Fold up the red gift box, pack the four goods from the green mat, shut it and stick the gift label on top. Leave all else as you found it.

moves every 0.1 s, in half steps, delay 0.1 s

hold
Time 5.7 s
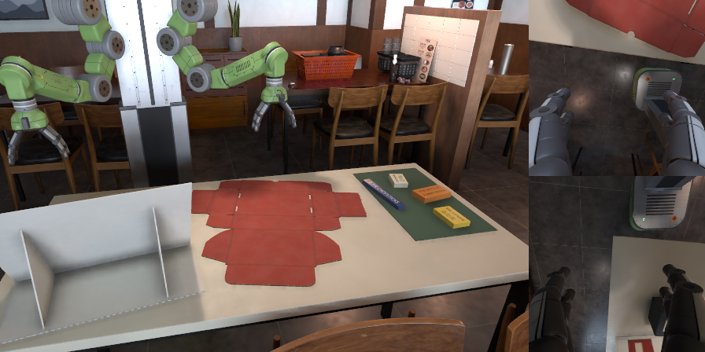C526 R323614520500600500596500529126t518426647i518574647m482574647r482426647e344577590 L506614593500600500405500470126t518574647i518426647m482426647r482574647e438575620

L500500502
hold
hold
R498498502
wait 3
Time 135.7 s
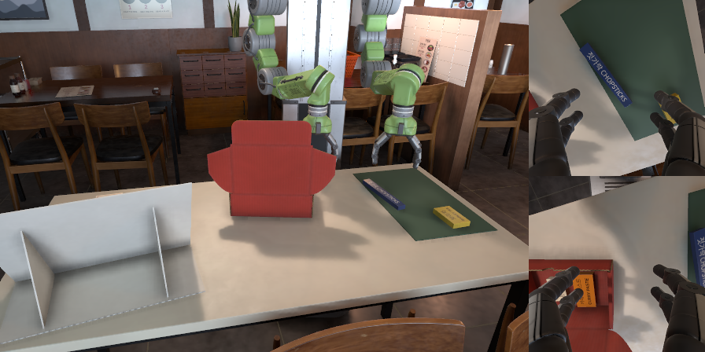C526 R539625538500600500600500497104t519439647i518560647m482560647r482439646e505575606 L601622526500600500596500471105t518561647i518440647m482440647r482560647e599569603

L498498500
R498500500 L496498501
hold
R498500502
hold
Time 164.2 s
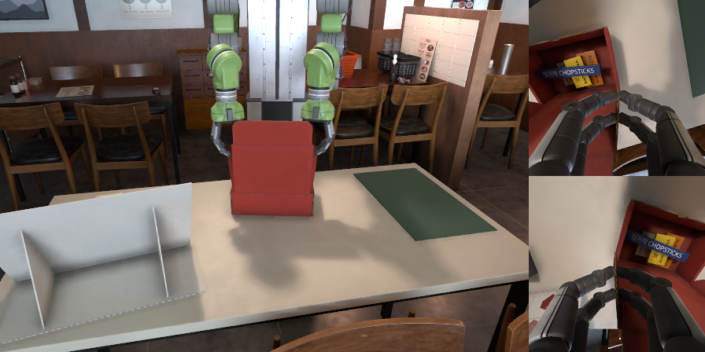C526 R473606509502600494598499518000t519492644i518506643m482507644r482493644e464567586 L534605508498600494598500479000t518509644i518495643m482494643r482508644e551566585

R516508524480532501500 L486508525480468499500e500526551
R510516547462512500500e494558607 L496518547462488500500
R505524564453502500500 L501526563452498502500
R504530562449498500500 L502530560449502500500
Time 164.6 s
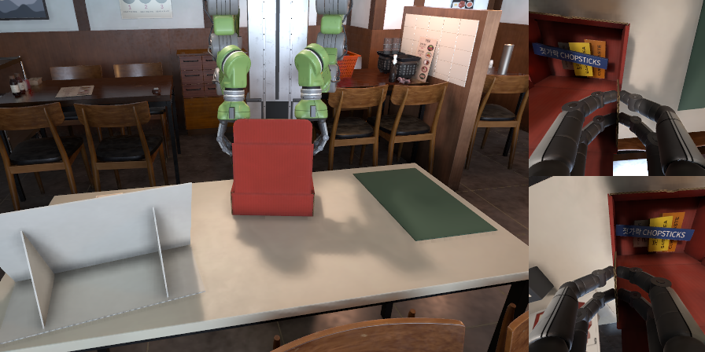C526 R475608513498598481600501493000t519492644i518506643m482507644r482493644e465574597 L532607512501598480600500503000t518509644i518495643m482494643r482508644e551572595

R503536554449498500500 L502536550449502500500
R502542548449496500500 L503540544449504500500
R499546543450490504500 L505542542449510497500
R496548539453486508500 L504544538452514494500
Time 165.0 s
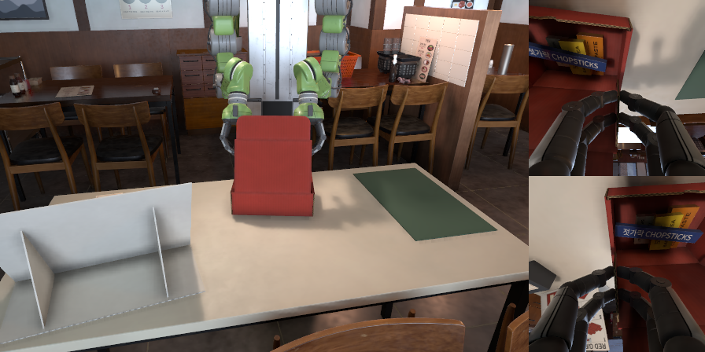C526 R476614523498585447600499494000t519492644i518506643m482507644r482493644e460584627 L532614523500585447600501502000t518509644i518495643m482494643r482508644e560583624

R498534525468490505500 L502528524469510495500
R500518510
hold
hold
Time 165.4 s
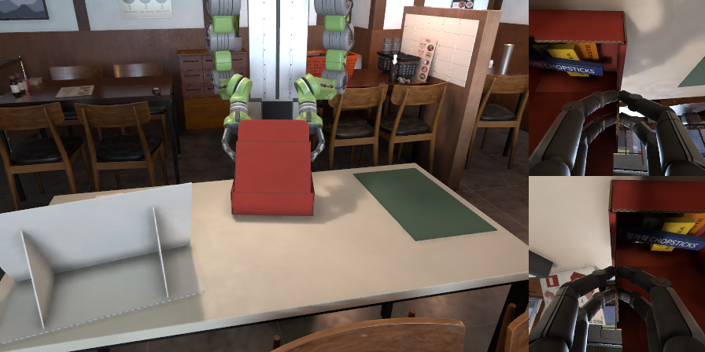C526 R476619528499571429600501499000t519492644i518506644m482507644r482493644e455584645 L533619528499571429600498496000t518509644i518495643m482494643r482508644e568584640

hold
Lt500495498i500507497m500508497r500491496
Lt500499500i500501500m500501500r500499500
L498498500t500501500i500499500m500499500r500501500
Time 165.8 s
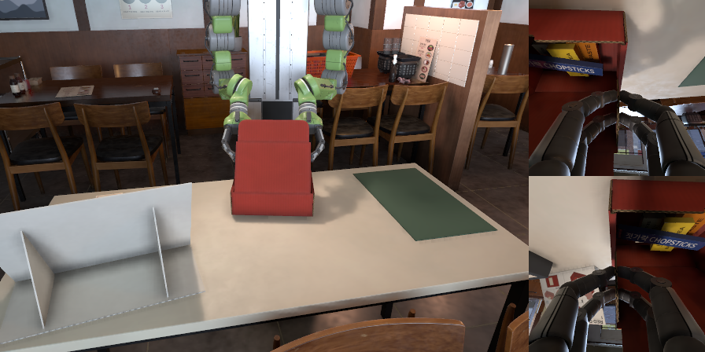C526 R476619528499571429600501499000t519493644i518506644m482507644r482493644e455584646 L533619528499571429600498496000t518509644i518495643m482494643r482508644e568584640

Lt500501500i500498500m500498500r500501500
L500498502500502500500t500502499i500498499r500501499
L499496508t500502499i500497500m500497500r500502499
L500478536t500506500i500492501m500492501r500507500
L497458565497502496500t500508502i500490503m500491502r500509501
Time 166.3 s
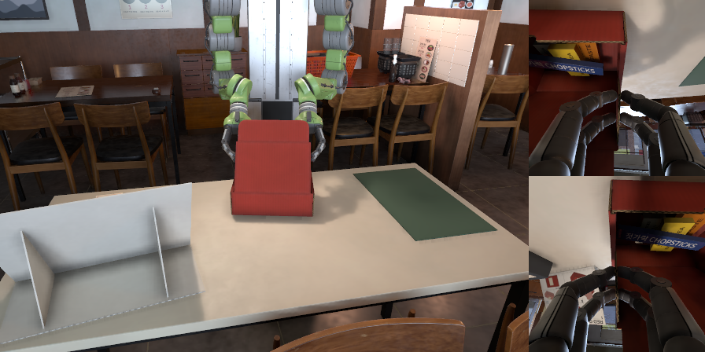C526 R476619528499571429600501499000t519493644i518506644m482507644r482493644e455584646 L533619528498571429600498495004t518512644i518492643m482492644r482511645e569583641

L487448579486514480500i500491503m500491502r500507502
L477446579475528462500t500503502m500494502
L469446570467538451500i500496501
Rr500518491 L465446559467540447500m500498501
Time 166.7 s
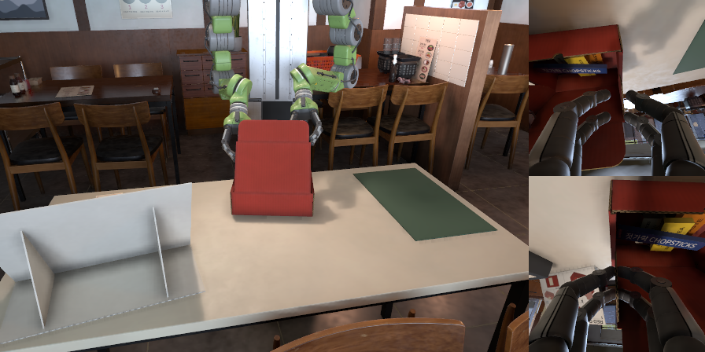C526 R475619528499571429600501499000t519493644i518506644m482507644r482493644e455584646 L530609543500564423598483486022t518520646i518483646m482482646r482520646e582578647

L463446543476542443500
L460444527490542439500
L457446511497540434500e477496461
Re500492502 L457448499501538433500e458496469
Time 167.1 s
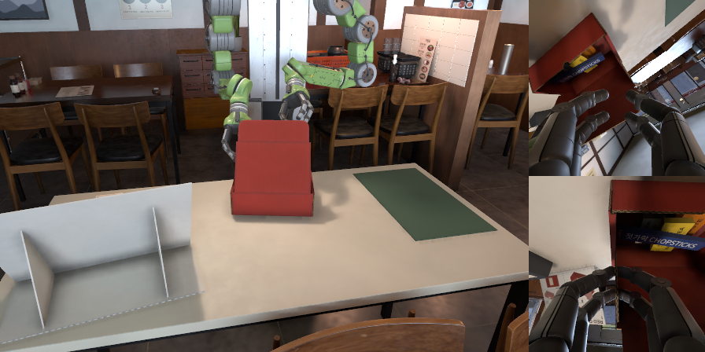C526 R476619528499571429600501499000t519493644i518506644m482507644r482493644e455584646 L523597552498551414575444465023t518520647i518480646m482481646r482520646e594575637

L455454485503538435500
L455464475503538437500
L456478457505536444500
L460492446504530453500
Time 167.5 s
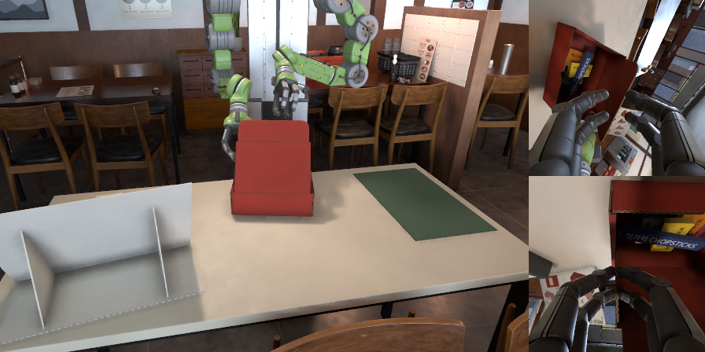C526 R476619528499571429600501499000t519493644i518506644m482507644r482493644e454583646 L514587550498553415529419449024t518520647i518480646m482481647r482520646e583575632

L470498454503522467500
L481500473503512481500
L494500489501506494500
L500500498500502498500
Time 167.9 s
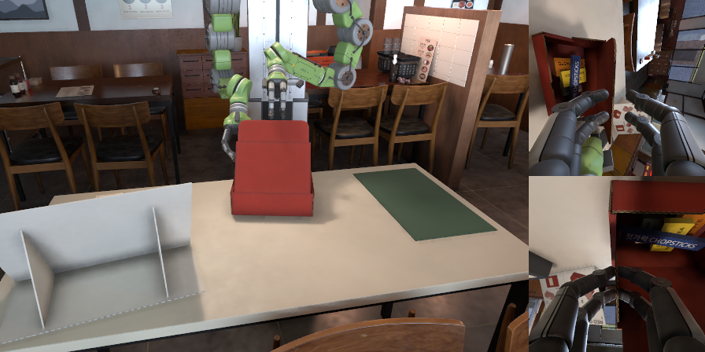C526 R475619528499571429600501499000t519493644i518506644m482507644r482493644e454583646 L507586541499556417500417444024t518520647i518480646m482481647r482520646e572576629

hold
hold
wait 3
L500502500
hold
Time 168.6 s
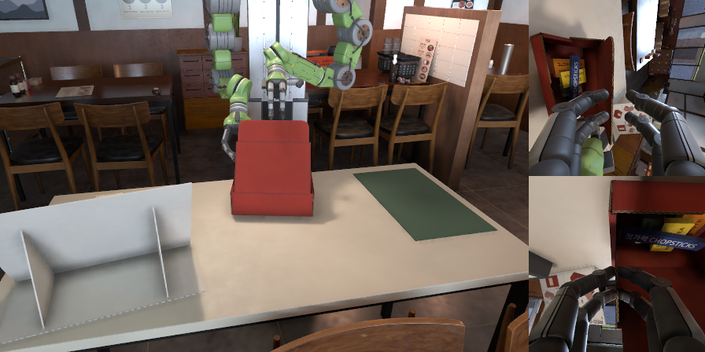C526 R475619528499571429600501499000t519493644i518506644m482507644r482493644e454583646 L507586541498556417498417444024t518520647i518480646m482481647r482520646e571576629

hold
hold
Rt500515492i500477487m500477486r500527483 L500518488496500501500t500495500i500504500m500504500r500495500
Rt500517491i500474485m500474484r500529481 L500534476492500501500
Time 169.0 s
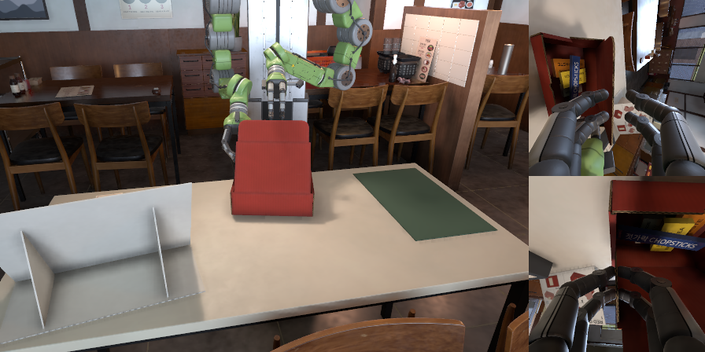C526 R475619528499571429600501499000t519493644i518506644m482507644r482493644e454583646 L507587540498555417499417445023t518520647i518480646m482481647r482520646e572576629

Ri500474484m500474483r500530480 L499540472490500500500m500504500
Rt500513493i500480488m500480488r500523486 L500534476490500500500t500496498i500505498m500506498r500495498
R500504502500498502500t500504498i500493497m500493497r500508496 L500522486492500499500t500488495i500516494m500517493r500484493
Rt500499500i500501500m500501500r500499500 L499510496494502501500t500495500i500503500m500504500r500496500
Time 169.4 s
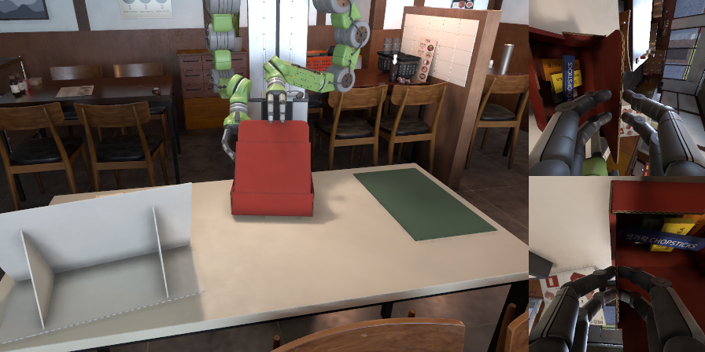C526 R475619528499571429600501499000t519493644i518506644m482507644r482494643e454583646 L507594535499549413499413451012t518513646i518486645m482487646r482514646e571579630

Rt500498500i500501500m500501500r500499500 L500502502494502501500t500501502i500500502m500501502r500500502
R498504502500498502500t500498500i500501500m500502500r500499500 L500500502496500501500t500501500i500500501m500501500r500499500
Rt500498500i500502500m500502500r500498500 L500502500496500501500t500487494i500518492m500518491r500482492
R499496506503496504500t500494500i500507500m500507500r500494500 L500500500496500501500t500477488i500531482m500530482r500469482
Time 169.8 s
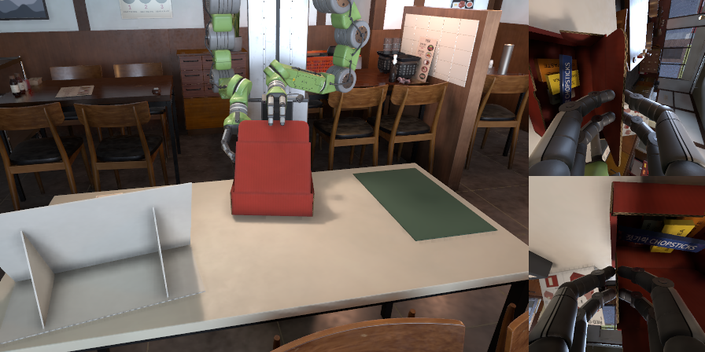C526 R475619529499571429600502500002t519491644i518509644m482509644r482491644e454583646 L507595535498546411499411454005t518511646i518490645m482491645r482510645e573579630

R498474535518486511500t500492501i500510501m500509501r500491501 L500500502t500477488i500530482m500531481r500469481
R494452560534474523500t500493502i500509502m500508502r500492502 Li500528482
R475452547541462536500t500495502m500506502r500494502 L500498502498500500500
R456464516539456548500
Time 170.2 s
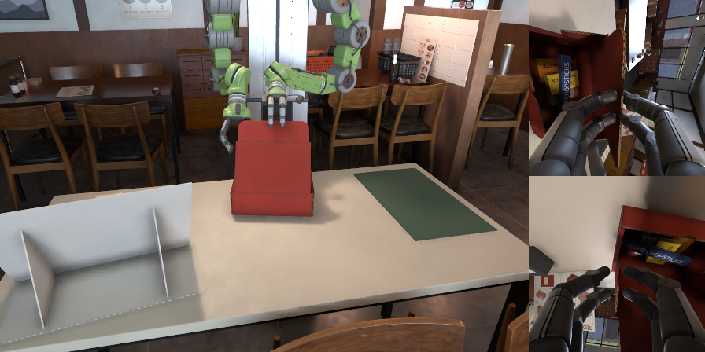C526 R474614537499581441598512515019t519483646i518518645m482517645r482483645e455582646 L507595535498545411499411455000t518507645i518494644m482493644r482507644e573579630

R440478482538454554500t500498501r500498501 Lm500531481
R436488460536450557500t500496501i500503501m500504501r500496501
R444496445531442552500t500491500i500509500m500509500r500491500
R457504438525434542500t500486500i500514500m500514500r500486500
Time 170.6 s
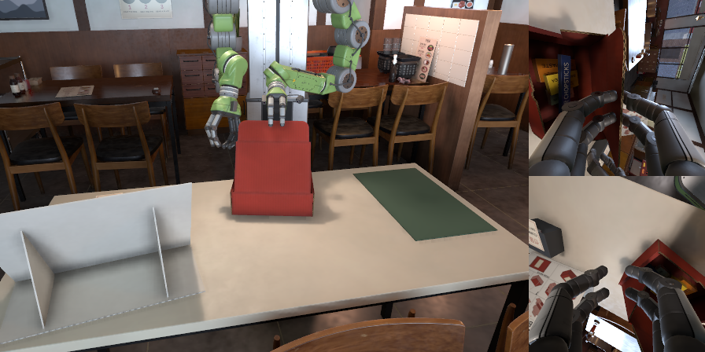C526 R462610533483590460576538553025t519479647i518520646m482521647r482480647e459580631 L507595534498545411499411455000t518507645i518494644m482493644r482507644e573579630

R476512433519426531500t500485500i500516500m500516500r500484500
R492518426517420519500t500489500
R500520419517418515500
R506522416516418513500
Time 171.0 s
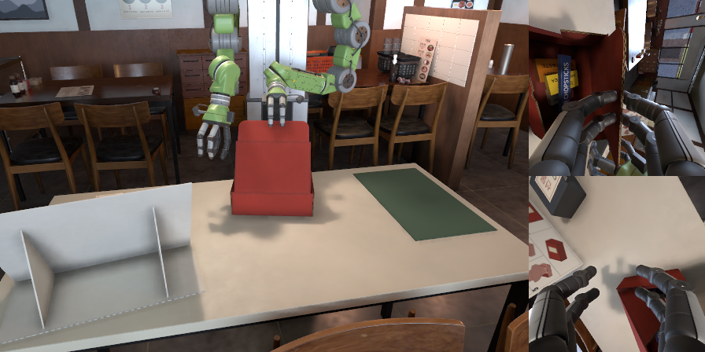C526 R457613518485593465528538588057t519463647i518536647m482536647r482464647e461578615 L507595534498545411499411455000t518507645i518494644m482493644r482507644e573579630

R508524415516418513500
R510524417516416513500
R513524421516416513500
R520524426516416511500t500498500i500503500m500503500r500497500
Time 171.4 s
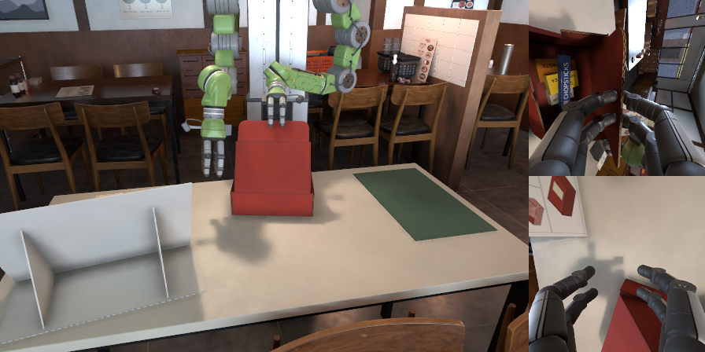C526 R459619500495596472469525592059t519462647i518537647m482538647r482462647e461573596 L507595534498545411499411455000t518507645i518494644m482493644r482507644e573579630

R537528441512416510500t500492500i500509500m500508500r500491500
R556532460506416509500t500487500i500514500m500514500r500486500
R576536483501416508500t500483500i500517500m500517500r500483500
R591538499499416506500t500485500i500515500m500516500r500485500
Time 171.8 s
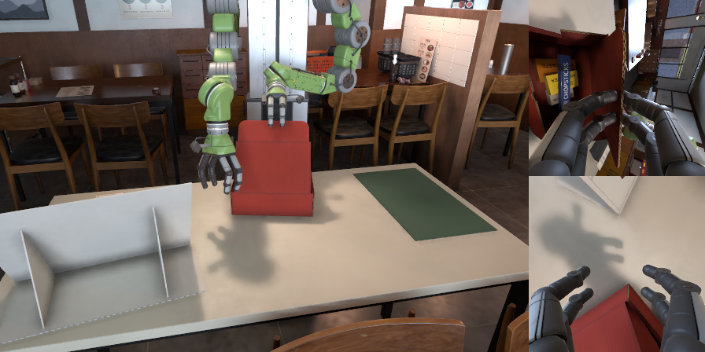C526 R468626489502598480420514559079t519452647i518547647m482547647r482453647e462566580 L507595534498545411499411455000t518507645i518494644m482493644r482507644e573579630

R593538509499422504500i500510500
R585534508498432502500
R560524506498452502500
R533512505498472500500
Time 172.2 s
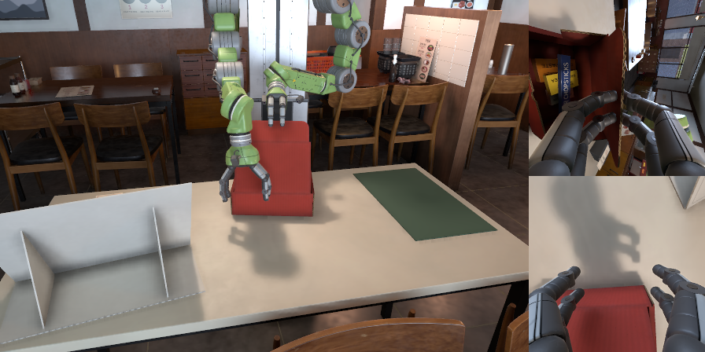C526 R486633490509598483401510510103t519440647i518559647m482560647r482441647e468565577 L507595534498545411499411455000t518507645i518494644m482493644r482507644e573579630

R513504504
R505500503
R500498502500500500500
hold
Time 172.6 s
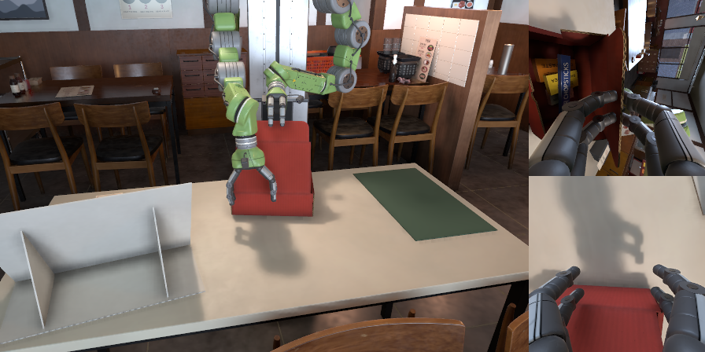C526 R489634490510598483401510502103t519440647i518559647m482560647r482441647e469565576 L507595534498545411499411455000t518507645i518494644m482493644r482507644e573579630

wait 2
R499498504 L501498504
R499496506
hold
L501498504
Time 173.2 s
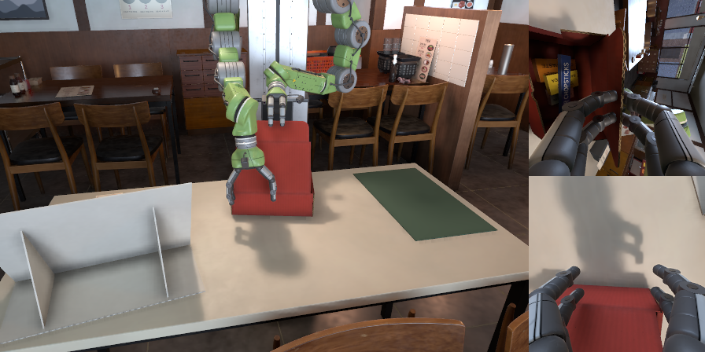C526 R489634490510598483401510502103t519440647i518559647m482560647r482441647e469565577 L507595534498545411499411455000t518507645i518494644m482493644r482507644e573579630

hold
hold
R511514514500502500500
R520528525500504500500
R518526525 L503498504492502499500
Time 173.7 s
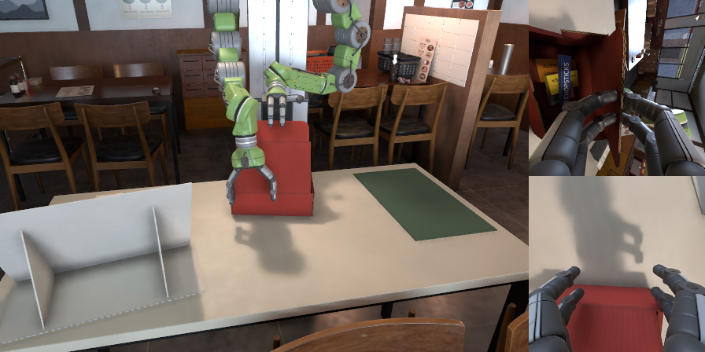C526 R490635491510598483401510502103t519440647i518559647m482560647r482441647e469566577 L507595535498545411499411455000t518507645i518494644m482493644r482507644e573579630

R513512516 L505500505484502501500
R508504509 L503506508474502502500
L502512510468502501500
L500516512460500501500
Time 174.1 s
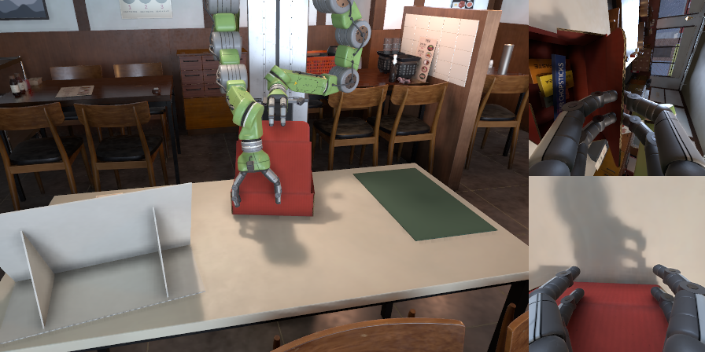C526 R493639494509598483401510504103t519440647i518559647m482560647r482441647e470568580 L508596535497536407499407464000t518507645i518494644m482493645r482507645e576580632

L500520514458500501500
L501526516458500501500
L499532516460500503500
L498536514472502503500
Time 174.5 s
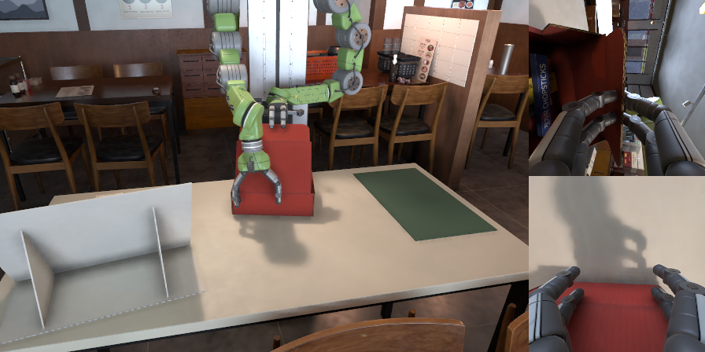C526 R493639494509598483401510504103t519440647i518559647m482560647r482441647e470568580 L508599537496509401499400491000t518508645i518494644m482494644r482508645e580582631

L498536511486502500500
L498538502494500499500t500479487i500527483m500529481r500469480
L499538496496500499500
Rr500499500 L498538490492500501500
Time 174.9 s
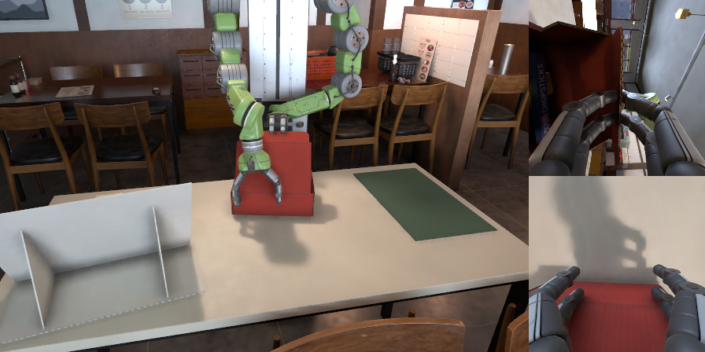C526 R493639495509598483401510503103t519440647i518559647m482560647r482441647e470568580 L508606540495495400500400505000t518507645i518495643m482495644r482507644e578584629

R498498500 L497536484490500502500
R500492502499500506500m500499500 L498530474490498500500r500471482
R500484502500500510500 L499520470492498499500t500485492i500522487m500524486r500478488
R501486504500500510500m500499499r500499499 L500516478t500495498i500509496m500509496r500492497
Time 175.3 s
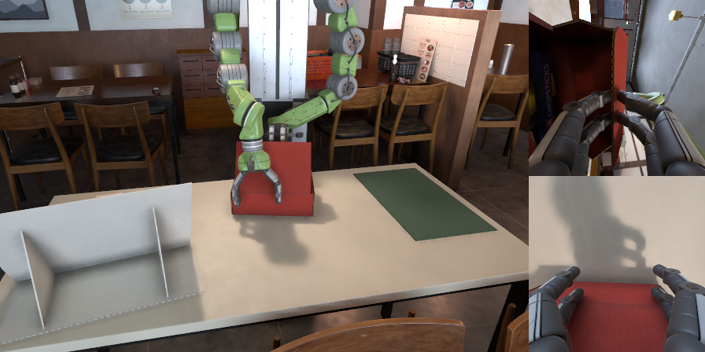C526 R493638494508598482400509503103t519440647i518559647m482560647r482440647e471568580 L508612537495487401501401513000t518506644i518493645m482493645r482506644e573586628

R501490504501500508500 L502514489t500501500i500501499m500501499r500499500
R502492502501500506500 L501514496t500502500i500500499m500500499r500501500
R500492502501500504500m500501500 L502512498t500502500i500500498m500500498r500501500
R500492502499500504500 L502510500t500502500i500499499m500499499r500501500
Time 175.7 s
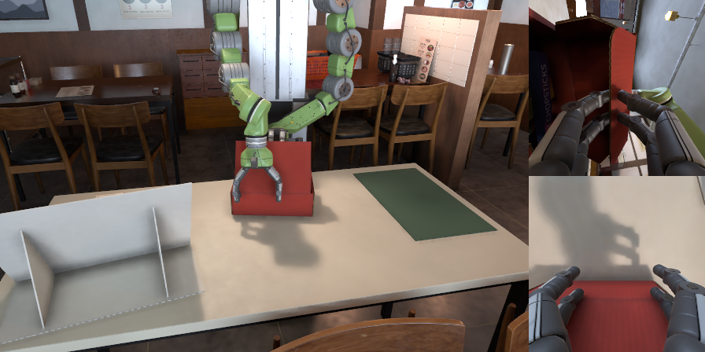C526 R493636495502599483400502504103t519440647i518559647m482559646r482440646e472567580 L507614535495485401501401515002t518508644i518491646m482491646r482509644e570587627

R501488504499500504500 L502510500t500505500i500494500m500493500r500504500
R501472516 L502512498504500499500t500512501i500487501m500486501r500511501
R501452528 L501514494506500499500t500513501m500488501r500513501
R501432542 L501512494508498499500t500512501i500492501r500512501
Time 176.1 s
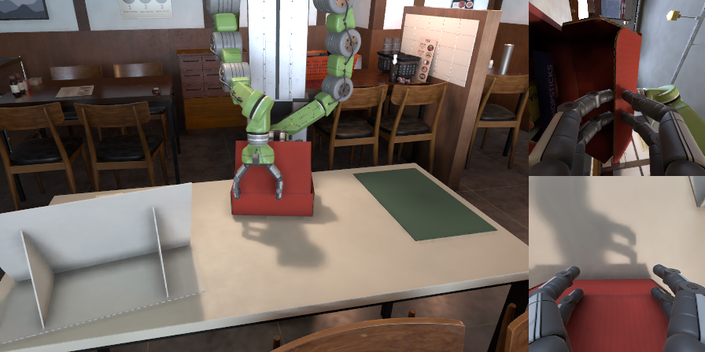C526 R493633496499598482400500504103t519440647i518559647m482560646r482440646e473567581 L507616534495486401501401514014t518516645i518486645m482486646r482516645e570587627

R501418553 L501510496510498500500t500508501r500508501
R502412559 L502510498514498500500t500503500i500500501m500502500r500501500
R502420560r500500501 L502512502518500499500t500492499i500508498m500509498r500489498
R503442556r500501501 L503514506524500498500r500487498
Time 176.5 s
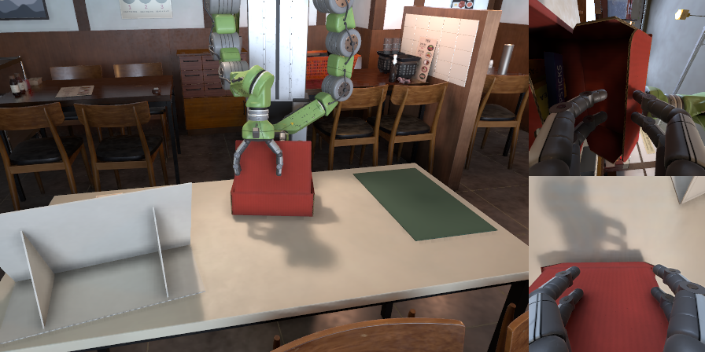C526 R493617505500598481400500504103t519440647i518560647m482560646r482439646e471567590 L507619533496492400500400508036t518530647i518478646m482478646r482530647e570587627

R502468550 L502516512530498499500t500491499
R502494538 L503520518538498498500i500502499
R501514528 L503522520544500499500t500496499i500501500m500500499r500490498
R500522524 L503522520552500497500t500503501i500491503m500490502r500500501
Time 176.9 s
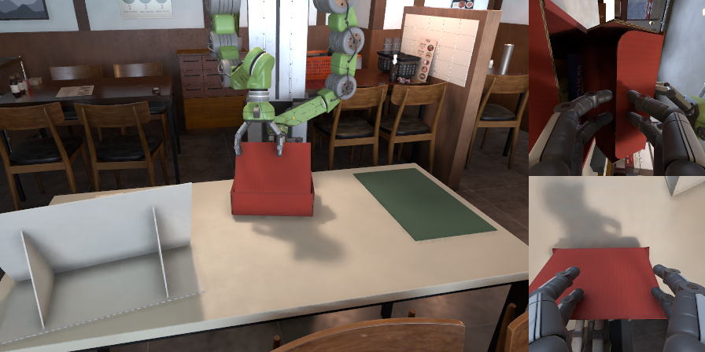C526 R494609516499598482400500504103t519440647i518560647m482560646r482440647e470566598 L508623536496513401499401487019t518520645i518486644m482487645r482523646e574585629

R500522522 L501518520558498496500m500490502
R501520518 L501514518562498498500r500504502
R500518514 L498510514559500498500r500504502
R500512510 L498506511538502500500t500502501i500499500
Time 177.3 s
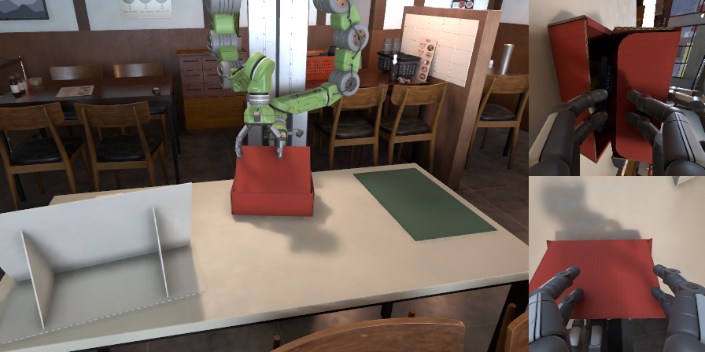C526 R494613520500598482400500504103t519440647i518560647m482560646r482440647e469569602 L508628540497550413498413450028t518522646i518478647m482478646r482521646e576582631

R499506504 Lr500503501
L500500500504500499500
hold
Lt500502501
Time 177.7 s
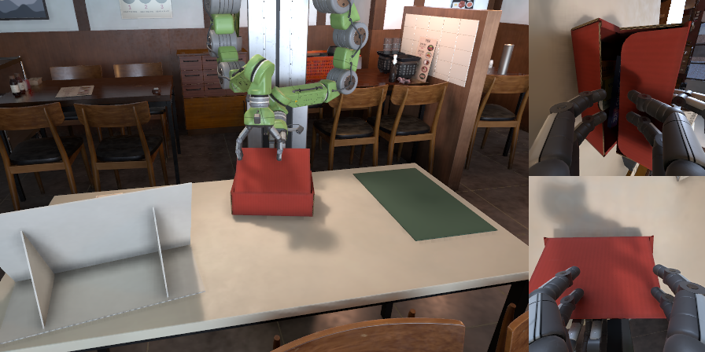C526 R494615521500598482400500504103t519440647i518560647m482560646r482440647e469569603 L508629542497563423497423437029t518522646i518477647m482477646r482523647e575581632

R500502502 L500500500504500499500
R501510508r500500499 L503508504514500500500r500503500
R505518515 L505518507524500500500t501502501
R503526520 L504528510524502500500r500502500
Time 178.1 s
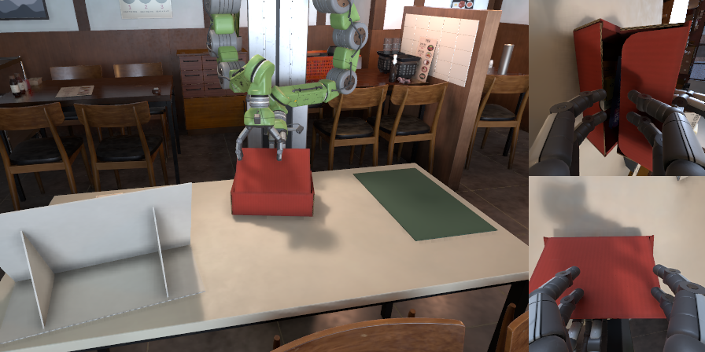C526 R494615521500598482400500504103t519440647i518560647m482560646r482440647e469570603 L508630543497567426497425433030t518522647i518477647m482477646r482523647e574581632

R501530520 L502530510518502499500t501503501r500502500
R501534520 L502522512510500500500
R501538520r500500501 L504508513t500504500i500498500m500498500r500505500
R501540518 L517484528498500500500
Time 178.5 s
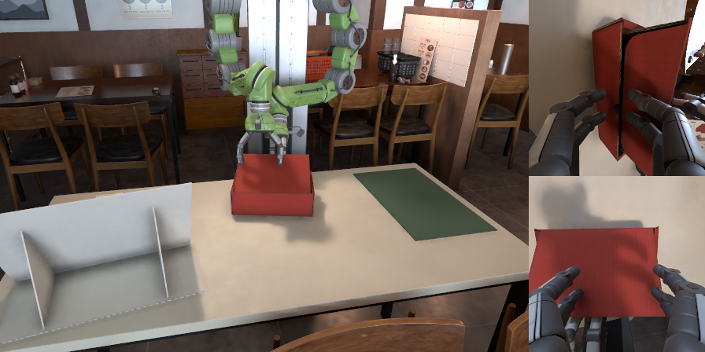C526 R494621525500598482400500504103t519440647i518560647m482560646r482440646e468572607 L509635545497576435496435424030t519523647i518477647m482477646r482521646e573581632

R501540516 L532464543490500500500t499503500i500501500m500500501r500505501
R502534512 L542456544480500499500t499500500i500501500m500501500r500501501
R502528510 L546458533472500501500t500497500r500498500
R501526508 L541466517468500501500r500497500
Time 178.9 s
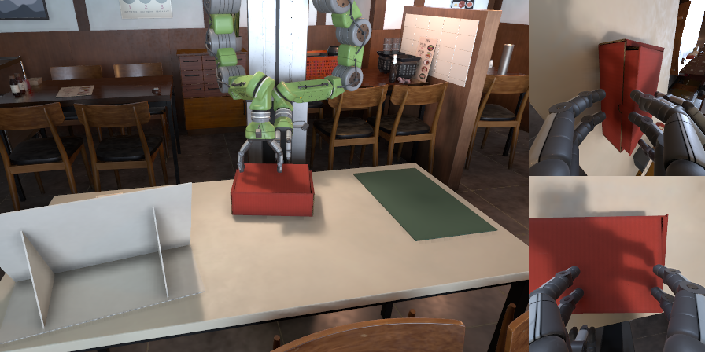C526 R495629527500598483400500504103t519440647i518560647m482560646r482440647e467574609 L514630552497571430496430429034t518526647i518477647m482476647r482526647e582578636

R499528508 L533474503468500501500t500497500i500502500m500502500r500497500
R497534507m500499501r500499501 L521482494468500501500t500497499i500505499m500504499r500495499
R497540507r500498501 L513486492472500501500t500491497i500513496m500512496r500488496
R495540507m500497502 L505492493482500501500t500497499i500503499m500502499r500497499
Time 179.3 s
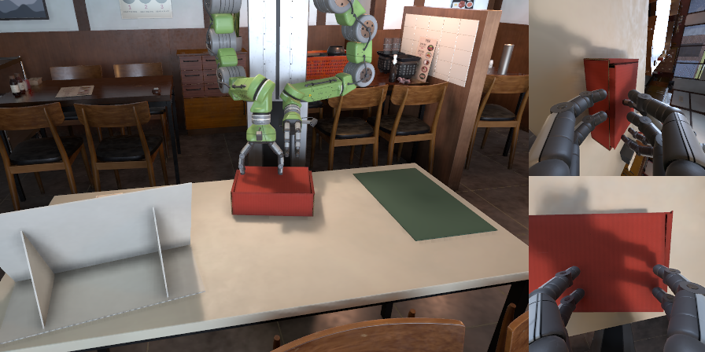C526 R495630528500598482400501504103t519440647i518560647m482562645r482442646e467575610 L522624554496553415497415447028t519522647i518478647m482478646r482523647e593575637

Rr500497501 L501498494t500501501i500497501m500498501r500501501
Li500494502r500505502
Rm500496503r500496501
hold
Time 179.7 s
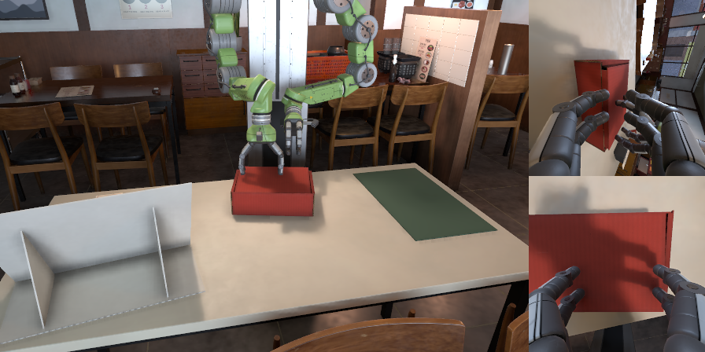C526 R495630528500598482400501504103t519440647i518560647m482562645r482442646e467575609 L523622553496546411498411454024t519520647i518480646m482480646r482520646e594575636

Rm500496502
L500500498
L497500496
Rm500495501
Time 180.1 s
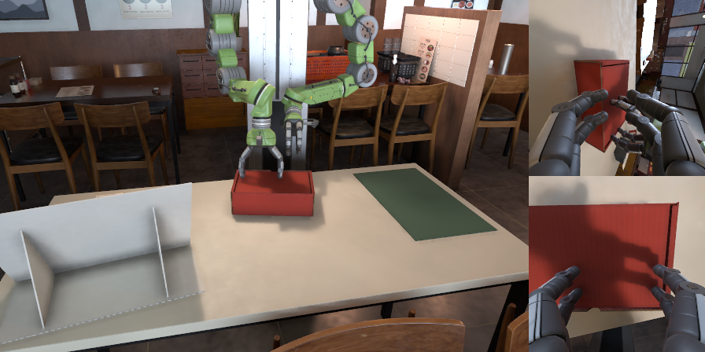C526 R495634529499599483400500504103t519440647i518560647m482561647r482438647e467576610 L523622553496546411498411454025t519521647i518480646m482479646r482521646e594575636

Rr500501500
Rm500495500
hold
R498506498t500502500i500498500m500496500r500503500 L499502496502500500500t500497500i500502500m500502500r500498500
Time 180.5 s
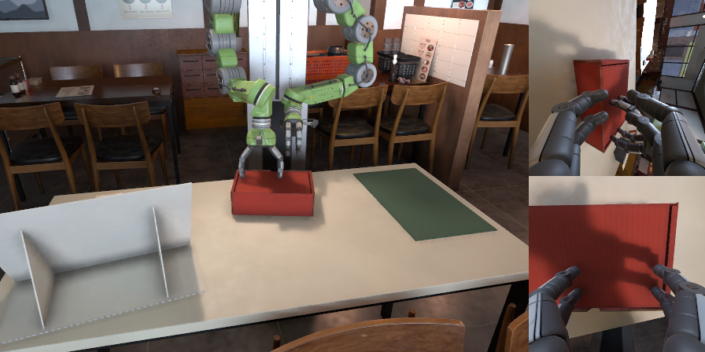C526 R495634529499599483400500504103t519440647i518560647m482561647r482438647e467576610 L522622552496546411498411454025t519521647i518480646m482479646r482521646e594575636

R489480494497508496500t500508500i500492500m500492501r500508501 L503502491506500499500t500494500i500505500m500504500r500496500
R480454487492518491500t500511500i500489500m500487501r500513501 L508500486512500500500
R476450478484532480500t500509500i500489500m500488500r500512500 L514498475525500502500t500494500i500505500m500504500r500496500
R477470471481546473500t500506500i500489500m500489500r500511500 L521496466535500502500t500494500i500505500m500504500r500496500
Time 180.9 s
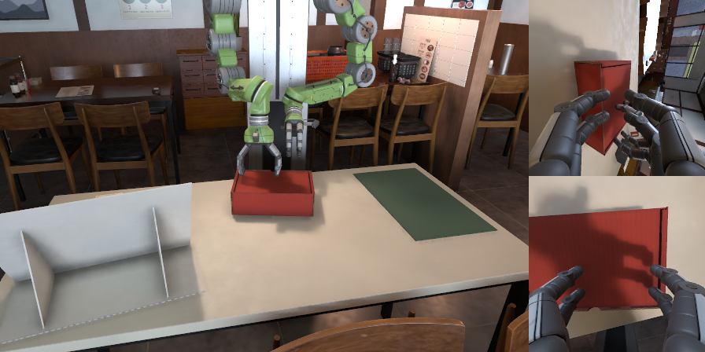C526 R493630527501598481401503510090t519447647i518553647m482554647r482444647e466575611 L523623550496550414497414450017t519516647i518483647m482482646r482518646e593575639

R479484469481554469500t500504500i500489500m500489500r500511500 L524494459541502501500t500495500i500505500m500504500r500496500
R480486465478556467500t500504500i500488500m500489500r500512500 L523494458541502503500i500505500m500504500r500496500
R480486465478558467500t500506500i500488500m500489500r500512500 L523496456541502503500m500504500r500495500
R480488465479556469500t500508500i500488500m500488500r500512500 L523500456543502503500t500499500i500501500m500501500r500499500
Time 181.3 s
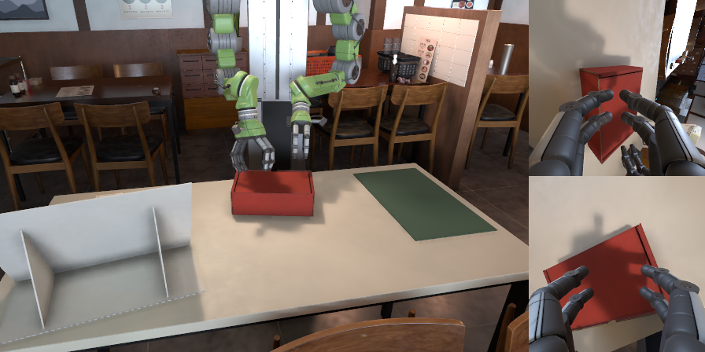C526 R489625520512593465414527543071t519453647i518540647m482541647r482458647e463578616 L528623542494572431499431428006t519510647i518488647m482486646r482514646e578575647

R482488465479556469500t500508500i500488500m500488500r500512500 L523500456543504503500t500495498i500506498m500505498r500495498
R482488465478556467500t500511500i500488500m500487500r500512500 L525498455543504501500t500499500i500501500m500502500r500498500
R482486467478556467500t500512500i500489500m500488500r500513500 L525498455541502501500t500501500
R482486467478558467500t500512500i500494500m500494500r500506500 L525498455541502501500
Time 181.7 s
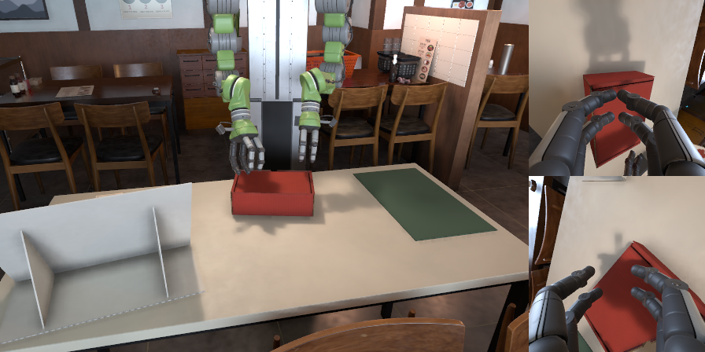C526 R485622512514583446446552566047t519463647i518527647m482527647r482472647e461581620 L533623533491589456498455411000t519507646i518492646m482490645r482510645e563577634

R484488466478558467500t500513500i500496500m500496500r500506500 L525498457543502501500
R486488468481552471500t500504499i500493498m500493498r500506498 L522496460541502501500
R491492481489532482500t500511496i500482493m500482493r500519493 L514498475525500502500
R497496494495512493500t500503500i500500499m500499500r500501500
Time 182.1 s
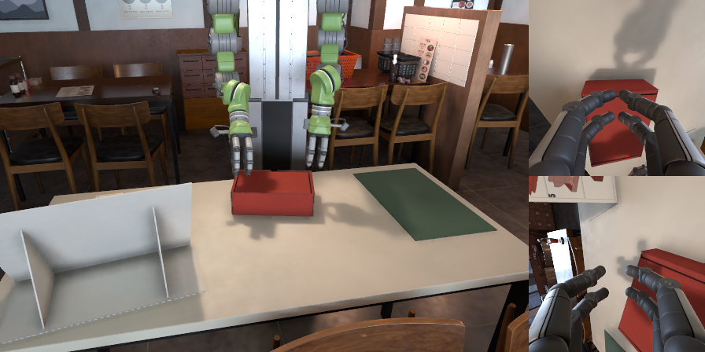C526 R481619504507571430489570571025t519478647i518519647m482519647r482481647e461583623 L538623525489598484497484401003t519510647i518491646m482490646r482510646e557573610

R501498504t500508498i500494498m500493498r500507498
Rt500499502i500509504m500509503r500491503
hold
Ri500507502r500493502
